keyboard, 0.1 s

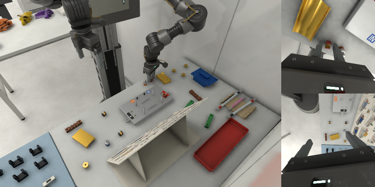R -215 444 606, 0 100 0, 80 0 -60, 110. L 48 777 852, 0 100 1, -58 0 -82, 34. Base. Camera 797, -2 73 68, 100 2 0

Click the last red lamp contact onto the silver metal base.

L> f1 x34
